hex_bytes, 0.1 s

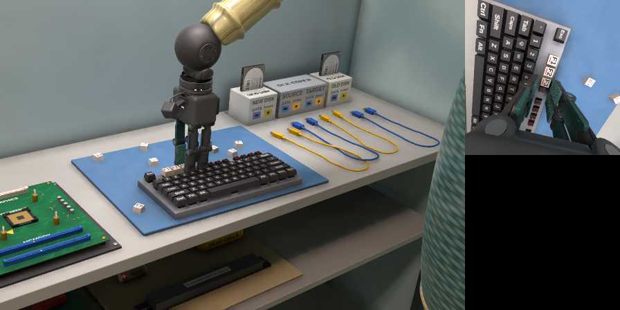R -37 564 1153, 0 100 0, -58 0 81, 25. Base. Camera 616, 4 43 90, 100 -8 0

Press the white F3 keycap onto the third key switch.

7FA8068068007FE80DBA8800800800
